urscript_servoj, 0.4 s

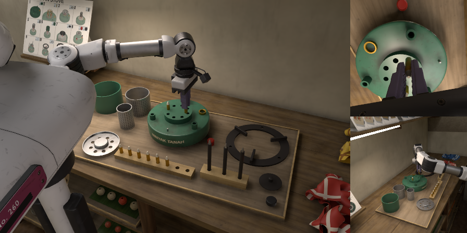R joints -21 108 90 92 72 90 32, 721 -238 158, -1 1 -100, -97 23 1, 10. Torso joints 560. Base. Camera -163 -446 779, 77 22 -60, 23 -97 -5
servoj([-0.3668, 1.8846, 1.5638, 1.6003, 1.2504, 1.5772, 0.5661])
rq_move(231)
set_torso([0.560])
set_base([0.000, 0.000, 0.0000])

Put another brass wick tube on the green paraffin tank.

servoj([-0.3304, 1.8525, 1.6018, 1.4977, 1.2890, 1.5689, 0.6391])
rq_move(254)
